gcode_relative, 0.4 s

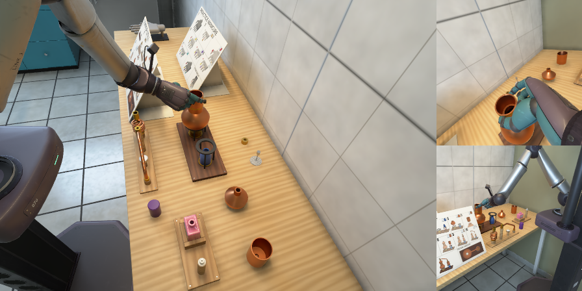R 505 379 206, 58 57 -59, 70 -72 -1, 32, tips 15 15 124, 15 79 125, 7 45 62, -10 44 56, -22 42 50. Base. Camera 504 -300 724, 10 65 -75, 99 -7 8

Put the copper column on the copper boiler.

G91 G1 X-19.1 Y-21.4 Z17.9 A0.0 B0.0 C0.0 S37.5
M100 (thumb) -1.3 -20.9 2.7
M100 (index) -1.4 20.9 2.6
